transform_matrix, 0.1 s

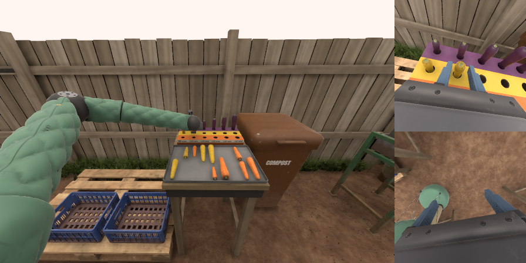R 426 -606 294, 0 0 -100, 0 -100 0, 110. L 955 216 96, 83 17 -54, 21 -98 0, 37. Base. Head 12 27. Camera 148 17 500, 87 19 -46, 21 -98 0
right matrix: 1.000 0.000 -0.002 0.426 0.000 -1.000 0.002 -0.606 -0.002 -0.002 -1.000 0.294; gripper: 0.110
left matrix: 0.526 0.205 0.826 0.955 0.110 -0.979 0.173 0.216 0.844 0.000 -0.537 0.096; gripper: 0.037
base: 0.000 0.000 0.000
head: 0.213 0.473

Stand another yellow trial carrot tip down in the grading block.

left matrix: 0.548 0.205 0.811 0.922 0.114 -0.979 0.170 0.214 0.829 -0.001 -0.560 0.104
